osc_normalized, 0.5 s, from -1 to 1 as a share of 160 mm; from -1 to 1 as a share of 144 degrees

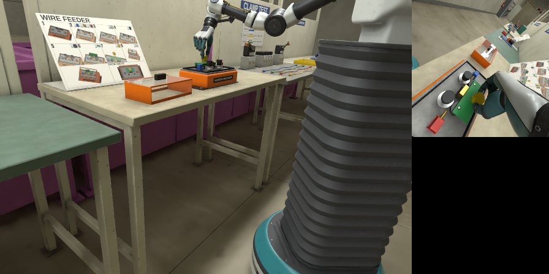R 541 -436 979, 0 0 -100, 50 86 0, 14, tips 15 27 124, 15 68 125, 6 45 63, -10 43 56, -22 42 51. Base. Camera 588 855 1089, -5 -92 -38, -100 4 6

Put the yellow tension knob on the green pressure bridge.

[0.000, 0.001, 0.001, 0.001, -0.001, -0.285, 1.00, 0.006, 0.026, -0.012, 0.001, -0.019, -0.012, 0.000, 0.000, -0.007, 0.000, 0.000, 0.000, 0.000, 0.000, 0.000, 0.000, 0.000, 0.000]
